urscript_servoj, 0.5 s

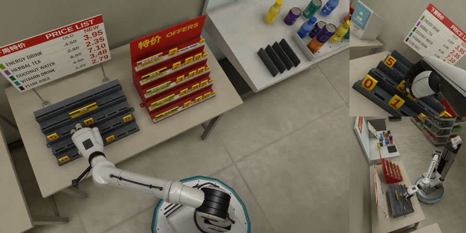R joints -38 11 101 -82 44 77, 682 314 106, 40 -3 -92, 92 -6 40, 11, tips 24 70 172, 30 104 179, 6 100 178, -13 47 96, -28 47 89. Torso joints 262. Base. Camera 223 278 1353, 24 -28 -93, -58 -81 9
servoj([-0.6595, 0.1911, 1.7669, -1.4232, 0.7728, 1.3516])
rq_move(234)
set_thumb([0.024, 0.070, 0.172])
set_index([0.030, 0.104, 0.179])
set_middle([0.006, 0.100, 0.178])
set_ring([-0.013, 0.047, 0.096])
set_little([-0.028, 0.047, 0.089])
set_torso([0.262])
set_base([0.000, 0.000, 0.0000])

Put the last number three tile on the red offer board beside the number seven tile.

servoj([-0.6573, 0.2066, 1.8024, -1.4768, 0.7439, 1.4394])
set_middle([0.006, 0.101, 0.178])
set_ring([-0.013, 0.046, 0.095])
set_little([-0.027, 0.048, 0.089])
set_base([0.000, 0.000, 0.0001])
